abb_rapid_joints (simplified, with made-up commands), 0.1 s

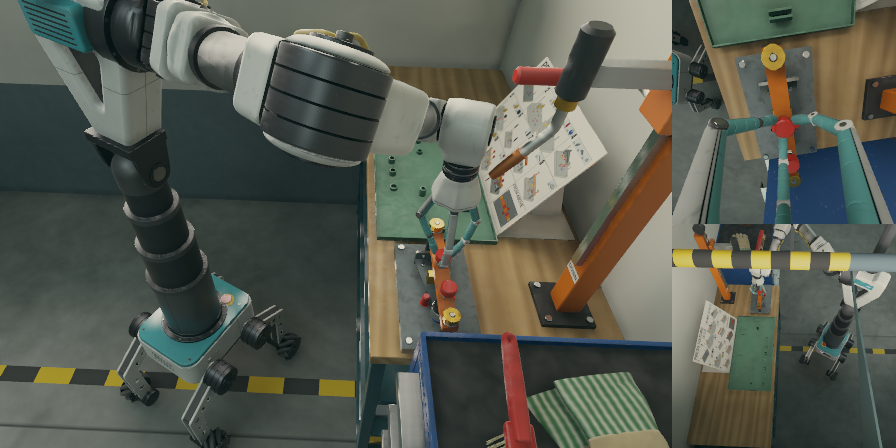R joints 61 122 -91 127 82 -61 108, 182 -640 904, -2 -7 -100, -17 -98 7, 24, tips 0 -17 198, 14 10 199, -19 10 200. Torso joints 401. Base. Camera -421 -735 1583, 60 34 -72, 51 -86 2
MoveAbsJ [60.6,121.7,-91.1,126.5,81.7,-60.7,107.8], v10, fine, tool0;
g_MoveTo 24.4;
Set_thumb [0.0,-16.5,197.5];
Set_index [14.4,9.9,198.7];
Set_middle [-19.4,9.9,199.8];
Set_torso [400.8];
Set_base [0.0,0.0,0.0];

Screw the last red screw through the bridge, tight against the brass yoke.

MoveAbsJ [62.8,121.7,-92.4,126.6,80.4,-62.4,146.8], v100, fine, tool0;
g_MoveTo 26.9;
Set_thumb [0.0,10.4,187.5];
Set_index [-23.5,-8.8,180.5];
Set_middle [21.4,-10.7,178.9];
Set_base [-0.1,0.0,0.0];
